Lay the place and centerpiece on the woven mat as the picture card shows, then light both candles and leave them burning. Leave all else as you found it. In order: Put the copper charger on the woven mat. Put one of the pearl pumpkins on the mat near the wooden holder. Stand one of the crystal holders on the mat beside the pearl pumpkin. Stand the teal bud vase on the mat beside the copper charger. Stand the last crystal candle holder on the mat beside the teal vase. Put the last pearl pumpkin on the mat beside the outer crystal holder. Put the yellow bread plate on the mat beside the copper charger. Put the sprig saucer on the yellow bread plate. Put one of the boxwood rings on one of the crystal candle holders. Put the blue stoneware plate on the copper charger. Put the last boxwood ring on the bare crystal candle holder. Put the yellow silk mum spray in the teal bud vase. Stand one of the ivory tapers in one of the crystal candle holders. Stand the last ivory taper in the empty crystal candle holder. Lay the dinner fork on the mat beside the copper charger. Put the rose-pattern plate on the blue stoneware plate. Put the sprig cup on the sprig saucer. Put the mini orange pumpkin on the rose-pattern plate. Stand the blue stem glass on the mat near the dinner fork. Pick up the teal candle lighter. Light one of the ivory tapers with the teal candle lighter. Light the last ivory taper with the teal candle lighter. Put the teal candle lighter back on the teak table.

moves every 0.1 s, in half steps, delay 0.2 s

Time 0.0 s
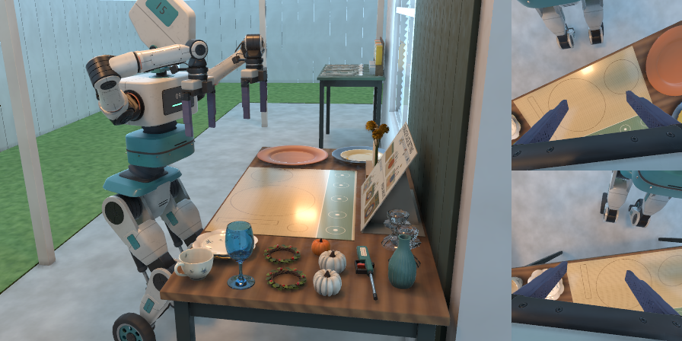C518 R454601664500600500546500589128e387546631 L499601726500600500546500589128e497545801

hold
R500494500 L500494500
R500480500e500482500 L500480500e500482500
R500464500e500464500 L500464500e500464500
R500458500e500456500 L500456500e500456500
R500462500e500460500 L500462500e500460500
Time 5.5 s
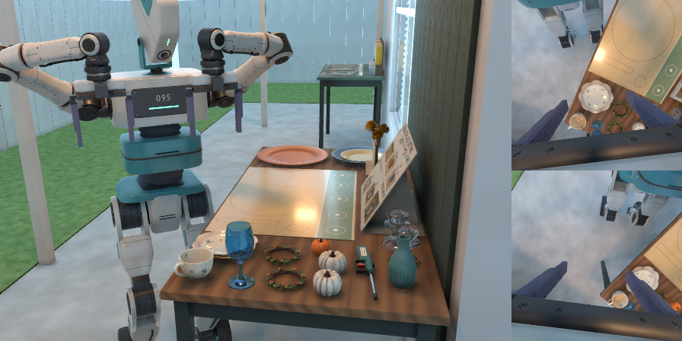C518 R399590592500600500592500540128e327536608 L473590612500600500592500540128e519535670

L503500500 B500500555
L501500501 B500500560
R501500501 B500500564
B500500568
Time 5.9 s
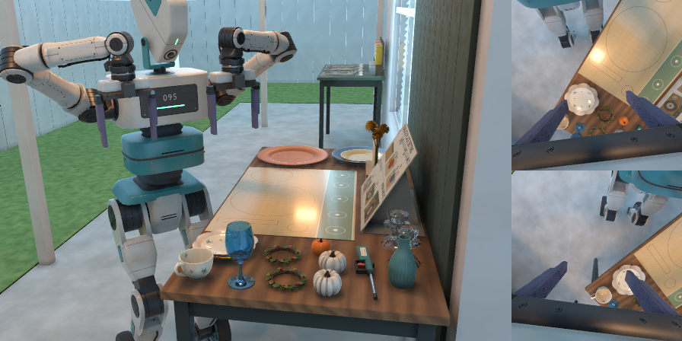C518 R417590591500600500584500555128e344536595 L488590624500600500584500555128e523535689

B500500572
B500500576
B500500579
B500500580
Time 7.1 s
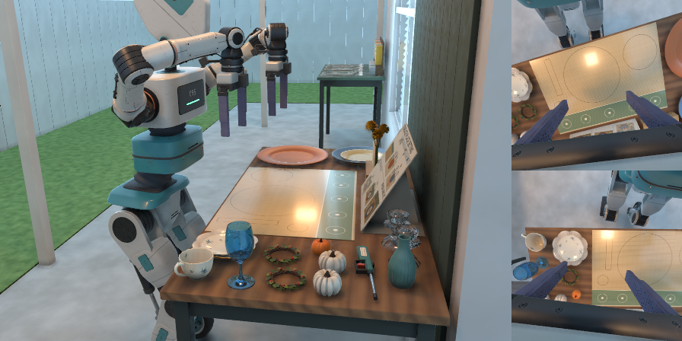C518 R489590624500600500527500596128e431536578 L520590695500600500526500596128e503535767

B500500574
B500500570
B500500567
B500500563
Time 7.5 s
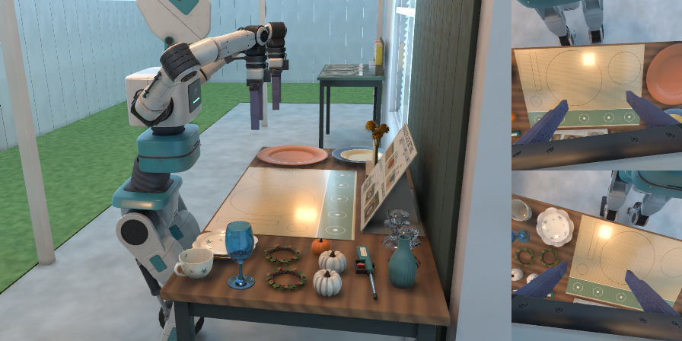C518 R503590642500600500506500600128e452536584 L519590717500600500506500600128e490535783

B500500558
B500500552
B500500547
B500500541
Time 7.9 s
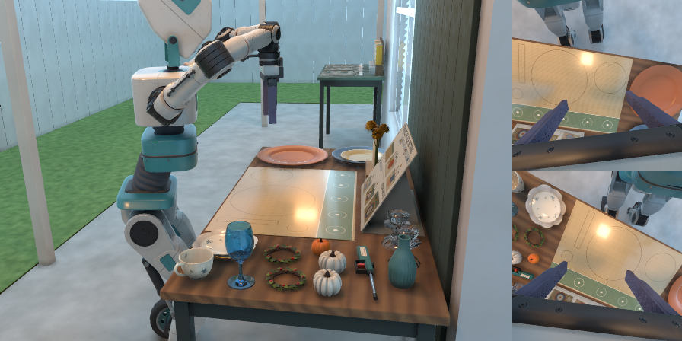C518 R513590662500600500486500599128e478536597 L513590739500600500486500599128e469535799

B500500535
R500500497 B500500528
B500500522
L501500499 B500500515
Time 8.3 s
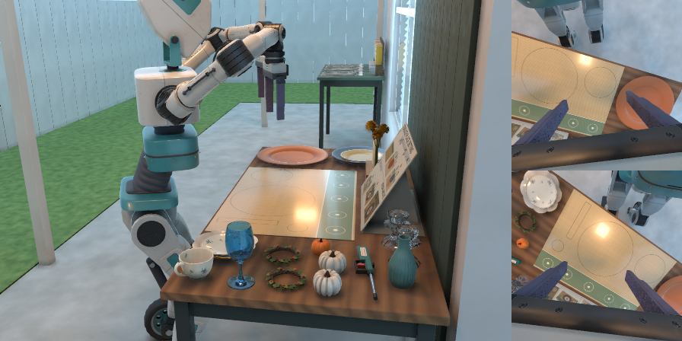C518 R516590674500600500475500597128e489536605 L508590750500600500475500597128e457535805

L501500499 B500500508
hold
hold
hold
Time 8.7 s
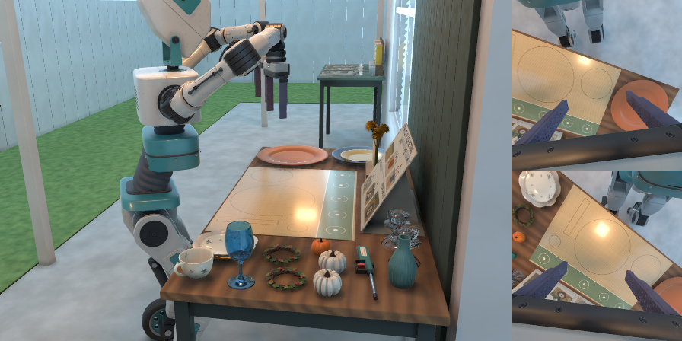C518 R517590677500600500472500596128e492536607 L507590753500600500472500596128e455535806

hold
L500502494497500500500
L500506489496498502500
L500510483493498502500e510516504
L499512477490496502500e513524507
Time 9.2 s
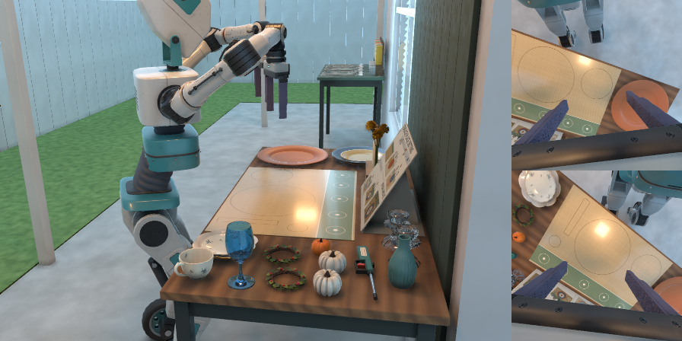C518 R517590677500600500472500596128e492536607 L507591752500600499472501596128e455535806

L498516473489494503500e513526507
L498518468485494505500e513528507
L495518462483494506500e514534508
L495516459480492506500e519544509
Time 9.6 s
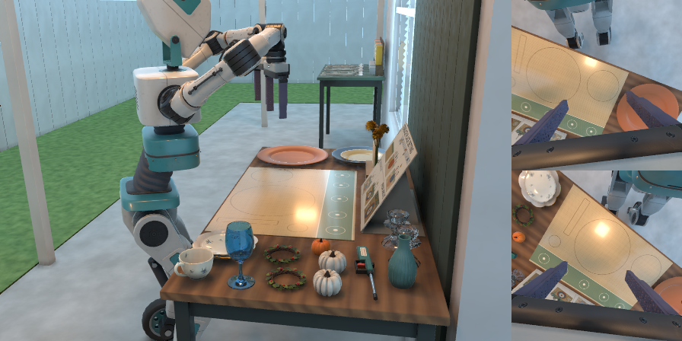C518 R517590677500600500472500596128e492536607 L507594747498600491468508595128e458541807

L495516453478490509500e519548509
L493516452475488509500e517552511
L493514449473486511500e514554511
L492510448471484513500e514562511
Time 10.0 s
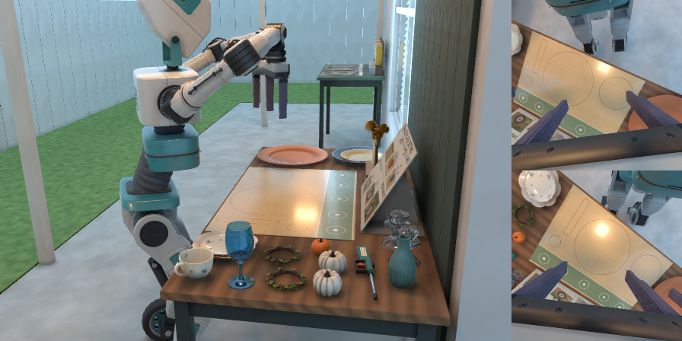C518 R517590677500600500472500596128e492536607 L505597737494597475461520590128e462551809

L492506448469482518500e513568510
L492502451468478519500e507574513
L495498453467476521500e506576508
L496494458465476522500e502582510
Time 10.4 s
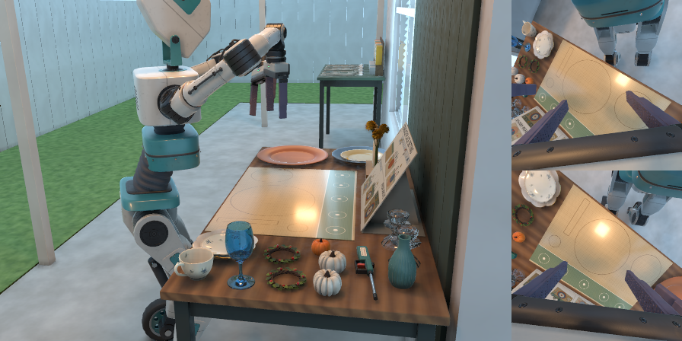C518 R517590677500600500472500596128e492536607 L504599726488588454447534578128e464565811

L499490463464474526500e493584510
L504484470462470528500e489588506
L507482479463470531500e483588506
L511480488463468533500e477588503
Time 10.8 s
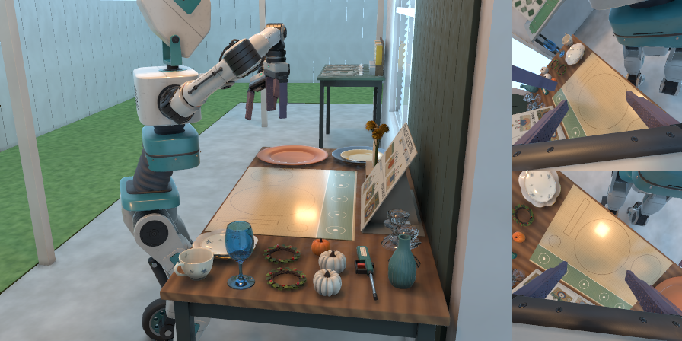C518 R517590676500600500472500596128e492536607 L503597717486570430427540555128e463584813

L518480498463466536500e470590502
L523482511463466539500e462590499
L526486522463466542500e455588498
L531490535461464543500e448584497
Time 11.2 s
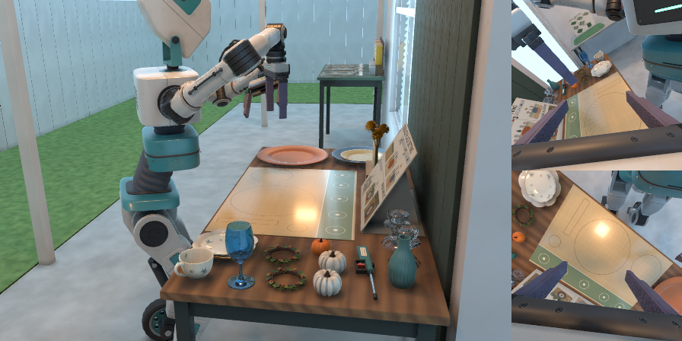C518 R517590677500600500472500596128e492536607 L507593716492543410407530523128e457603814

L532496547461464543500e440580496
L534502560461464546500e436576494
L536510570463464548500e430570492
L533520578464464546500e426562490
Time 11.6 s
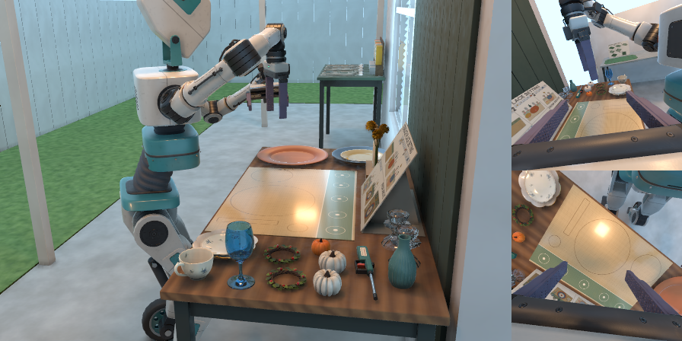C518 R517590677500600500472500596128e492536607 L513591725508515402400500491128e444620813

L527528587464464546500e421556491
L523536594466464545500e419550489
L518542600467466543500e418542488
L509548603467466543500e415534488
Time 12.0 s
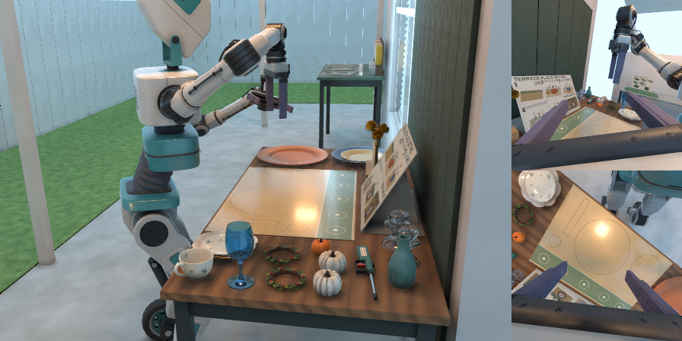C518 R517590677500600500472500596128e492536607 L520596743534495406413460471128e427633811

L501552606468466542500e413528486
L494556608470466540500e415520488
L487558606473468537500e418512488
L478556604473468535500e419506486
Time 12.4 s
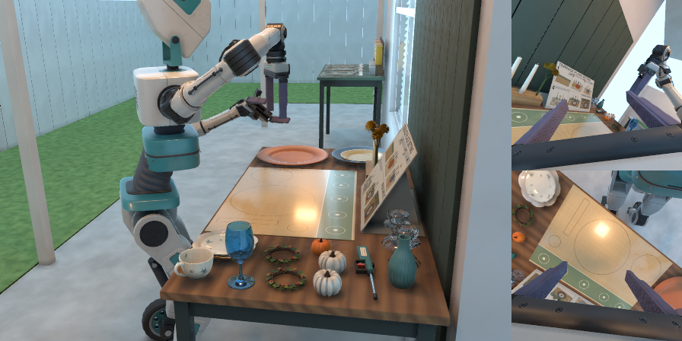C518 R517590677500600500472500596128e492536607 L521607767560489421441427465128e408639808

L471556603475468532500e420502488
L467554598477470530500e426496490
L464548593479472527500e432492490
L458544587481474526500e436488489
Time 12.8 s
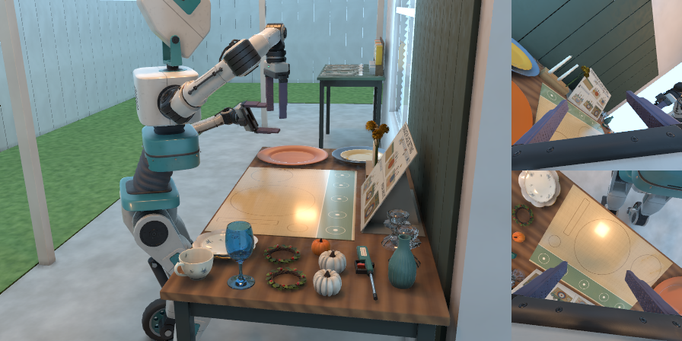C518 R517590676500600500472500596128e492536607 L515620790580493440470409471128e390639805

L455540582482474524500e440484490
L458534576485476522500
L459530569488478519500
L458526562488480516500
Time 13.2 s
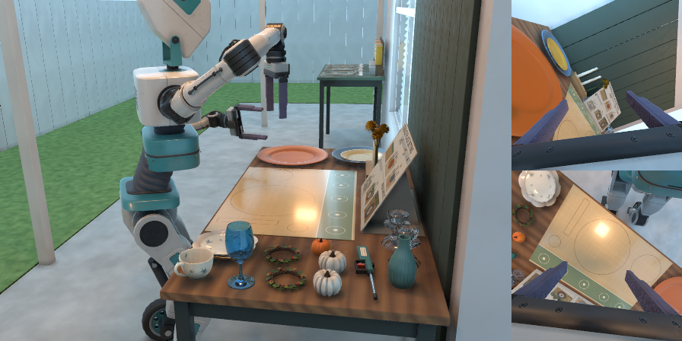C518 R517590677500600500472500596128e492536607 L506629809591502458493402482128e377636803

L459520555490482513500
L464516549492484512500
L468514542493486510500
L473512535495488509500
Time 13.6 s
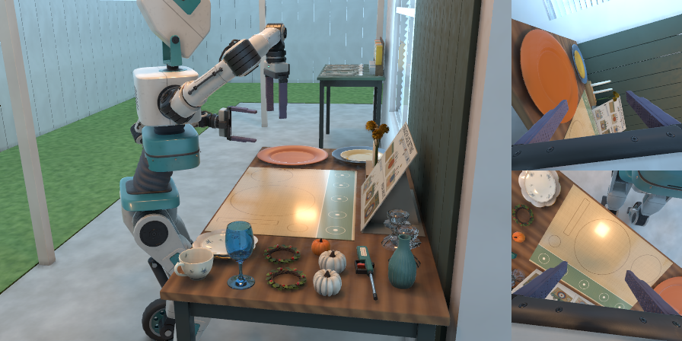C518 R517590677500600500472500596128e492536607 L497634822595509471507401490128e368632802

L478508529496490507500
L482506522496492507500
L488504516497494506500
L492502509499496501500
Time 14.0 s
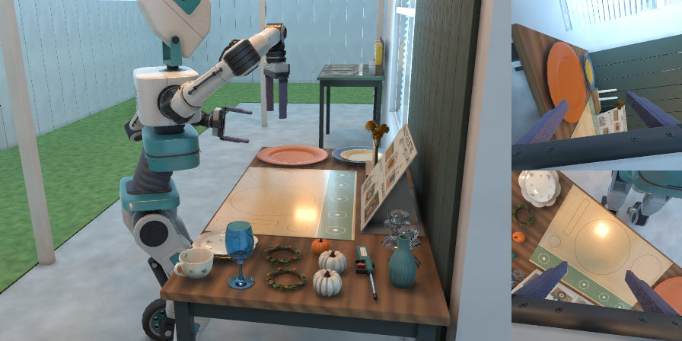C518 R517590677500600500472500596128e492536607 L491636829597514479514401496128e363629801

L497500503
hold
hold
hold
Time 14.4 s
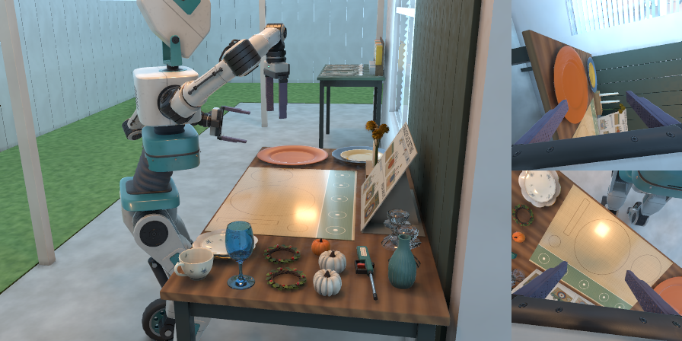C518 R517590676500600500472500596128e492536607 L489637831597516481515401497128e362628801

L499520501500500500460
L500542503500500500460
L500556503500500500460
L500558503
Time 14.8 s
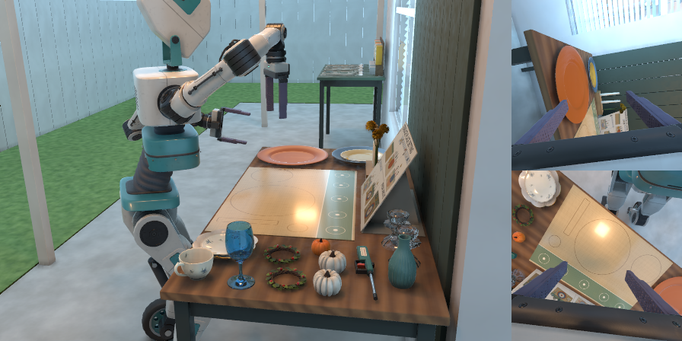C518 R517590676500600500472500596128e492536607 L489641831597516481515401497128e363630799

L499550501500500500460
L500544500500498500460
L500554497499500501460
L500566497500500503460
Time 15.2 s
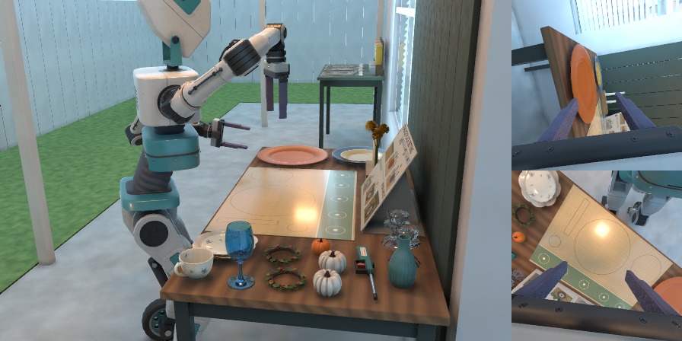C518 R517590677500600500472500596128e492536607 L489652831597515481515401497060e367635796

L501558499501500501474
L500542497
L500522500
hold
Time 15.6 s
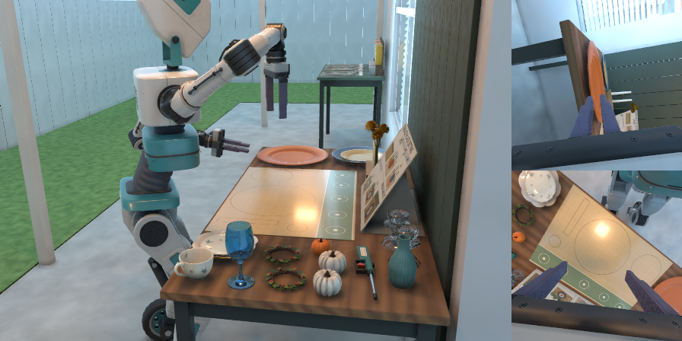C518 R517590677500600500472500596128e492536607 L489664831597515481515401497016e371638793

hold
hold
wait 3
L499500501
hold
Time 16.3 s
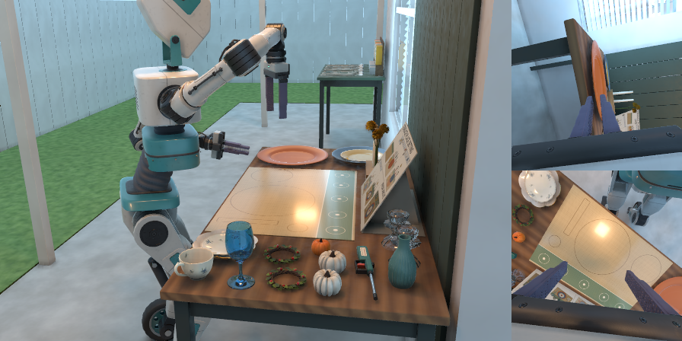C518 R517590677500600500472500596128e492536607 L489665831597516481516401497016e371638793

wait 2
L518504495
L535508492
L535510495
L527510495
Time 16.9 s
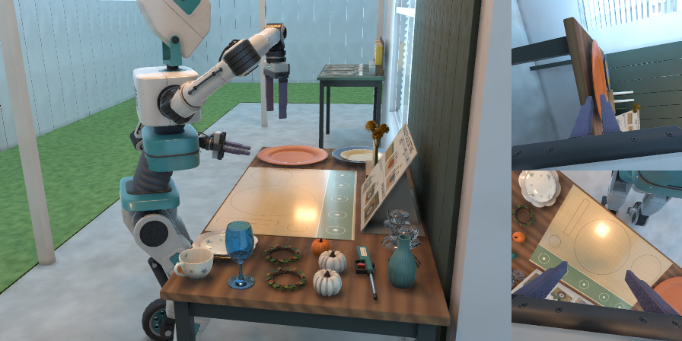C518 R517590677500600500472500596128e492536607 L493666830597516481515401497016e373639794

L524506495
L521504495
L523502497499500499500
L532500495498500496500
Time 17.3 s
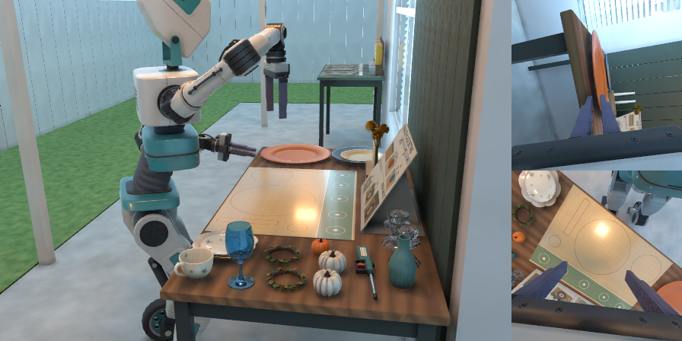C518 R517590677500600500472500596128e492536607 L497667829597516481516401497016e376640795

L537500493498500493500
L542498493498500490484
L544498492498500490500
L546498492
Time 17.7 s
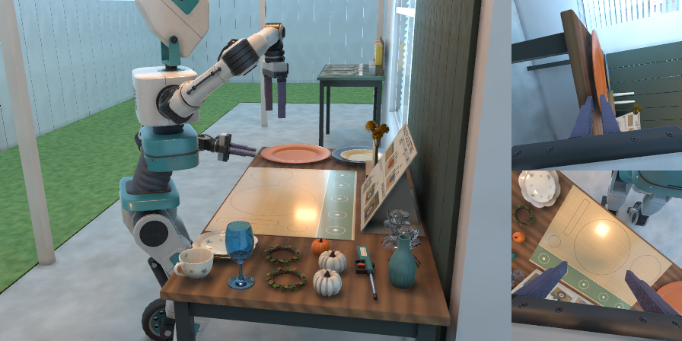C518 R516590677501600500472500596128e492536607 L497668829597514481514401497016e377641794

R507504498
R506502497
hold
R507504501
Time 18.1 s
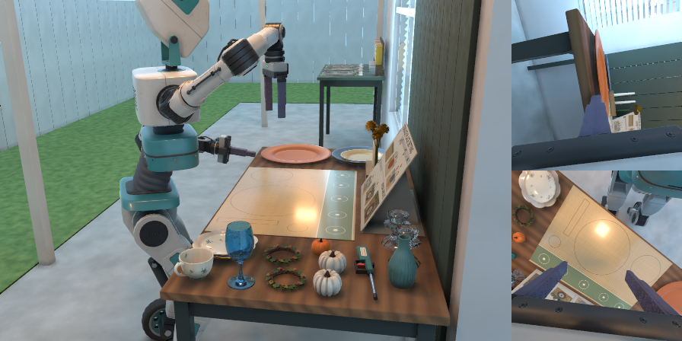C518 R516590676500600500472500596128e492536607 L497670829597515481515401498000e378642794

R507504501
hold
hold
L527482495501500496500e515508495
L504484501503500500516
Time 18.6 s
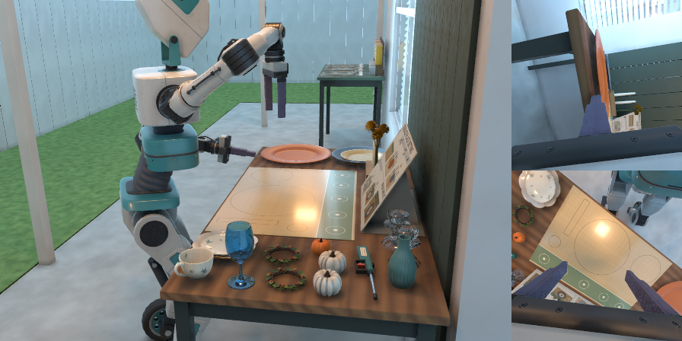C518 R516590677501600500472500596128e492536607 L497670829597515481515401498000e377641794

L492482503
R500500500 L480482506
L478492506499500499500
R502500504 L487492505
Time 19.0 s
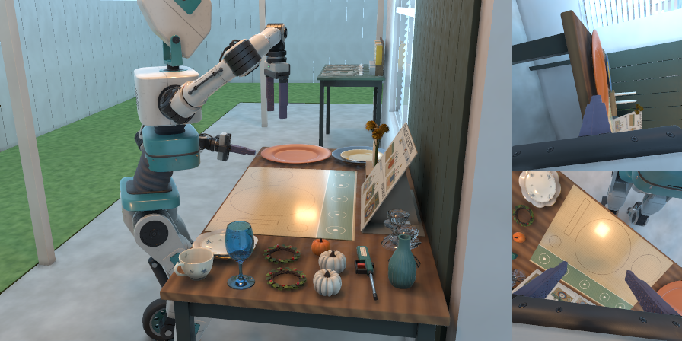C518 R517590676500600500472500596128e492536607 L495667830597516480516401496006e375640794

hold
R500500500
R499500499 L501500499
hold
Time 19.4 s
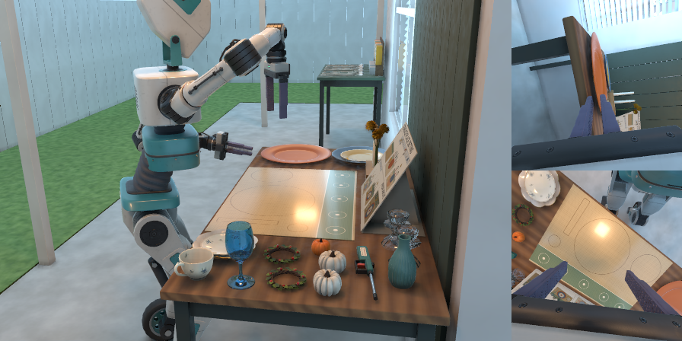C518 R517590677500600500472500596128e492536607 L493666830597516481516401497016e374640794

R500500497 L501500499
L501500499
hold
hold
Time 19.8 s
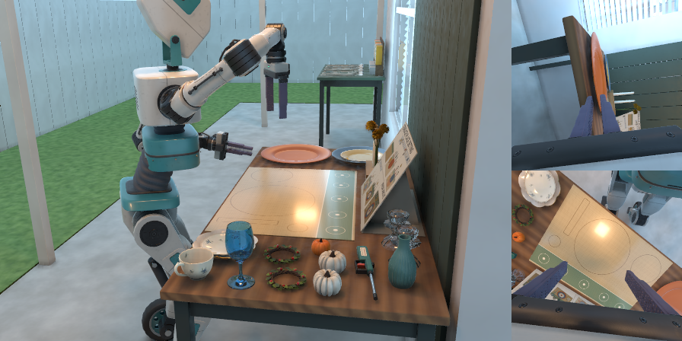C518 R517590677500600500472500596128e492536607 L493666830597516481516401497016e374640794

hold
L499498510500498500500
L495496520500496500500
L496496524500494500500
L500498520
L502498513
